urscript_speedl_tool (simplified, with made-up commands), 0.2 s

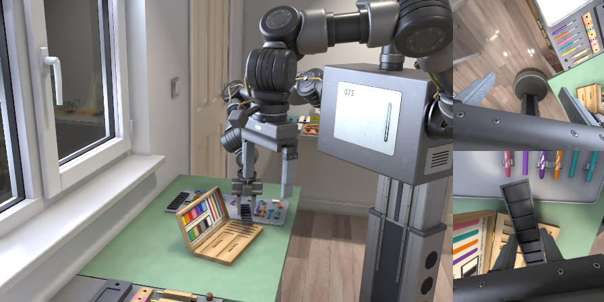R 83 685 1506, 0 100 0, 100 0 4, 39. L 81 298 796, 0 100 0, -53 0 85, 110. Base. Camera 756, 1 29 96, 100 -2 0

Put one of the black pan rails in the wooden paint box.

right: speedl(in_tool([-0.208, -0.061, 0.001, -0.02, -0.01, 0.67]), a=5)
right: rq_move(174)
left: speedl(in_tool([0.000, 0.000, 0.000, 0.00, 0.00, 0.00]), a=5)
left: rq_move(0)
set_base([0.000, 0.000, 0.00])
